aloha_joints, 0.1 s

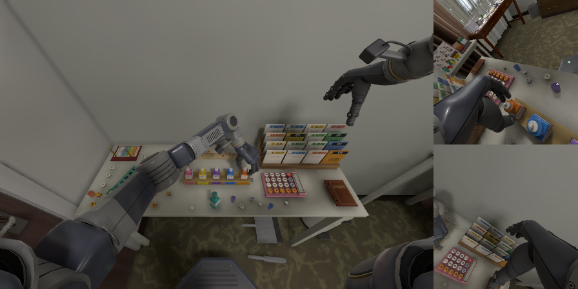R joints 68 92 -50 96 80 -96 24, 484 -343 434, 0 0 -100, 100 0 0, 96, tips 15 -12 123, 21 106 124, 4 106 125, -13 107 122, -28 104 102. L joints -14 66 -56 30 87 -81 -88, 501 -128 97, 0 0 -100, 52 85 0, 32, tips 15 -23 124, 24 -71 126, 7 -70 125, -10 -40 63, -22 -40 57. Torso joints 635. Base. Head 0 48. Camera 113 -2 694, 67 0 -74, 0 -100 0
[-0.245, 1.152, -0.980, 0.521, 1.517, -1.418, -1.534, 0.33, 0.015, -0.023, 0.124, 0.024, -0.071, 0.126, 0.007, -0.070, 0.125, -0.010, -0.040, 0.063, -0.022, -0.040, 0.057, 1.190, 1.612, -0.872, 1.671, 1.389, -1.680, 0.416, 1.00, 0.015, -0.012, 0.123, 0.021, 0.106, 0.124, 0.004, 0.106, 0.125, -0.013, 0.107, 0.122, -0.028, 0.104, 0.102, 0.635, 0.000, 0.000, 0.000, 0.001, 0.837]

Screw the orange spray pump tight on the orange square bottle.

[-0.245, 1.152, -0.980, 0.521, 1.517, -1.418, -1.534, 0.34, 0.015, -0.023, 0.124, 0.023, -0.071, 0.125, 0.007, -0.070, 0.125, -0.010, -0.040, 0.065, -0.022, -0.040, 0.058, 1.189, 1.612, -0.872, 1.671, 1.389, -1.680, 0.416, 1.00, 0.015, -0.012, 0.123, 0.021, 0.106, 0.124, 0.004, 0.106, 0.125, -0.013, 0.107, 0.122, -0.028, 0.104, 0.102, 0.635, 0.000, 0.000, 0.000, -0.001, 0.837]
